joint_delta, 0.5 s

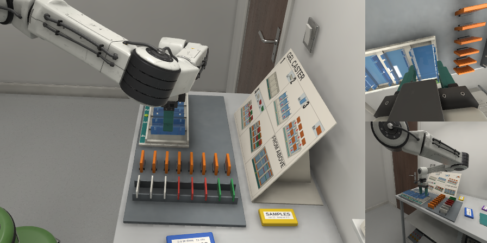R joints 37 78 -109 111 -109 83 -101, 673 109 77, -2 -10 -99, 0 -99 10, 55. Torso joints 557. Base. Camera 686 -802 707, 3 82 -57, 100 0 5

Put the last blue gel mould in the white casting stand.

R501490490485495488488494 B500500500
